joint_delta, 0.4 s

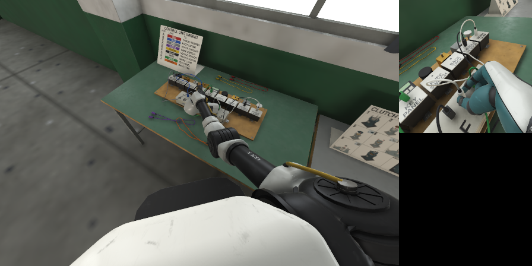R joints 44 -6 41 120 74 -32, 648 -237 86, 68 -27 -68, -41 -91 -4, 1, tips 16 36 124, 16 58 126, 7 45 63, -10 43 56, -22 42 51. Torso joints 408. Base. Head -12 57. Camera 62 -17 736, 52 -11 -85, -21 -98 0

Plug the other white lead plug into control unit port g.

R499502500504500496499t500507497i501493497m500499505r500498503l500500503 B500500500
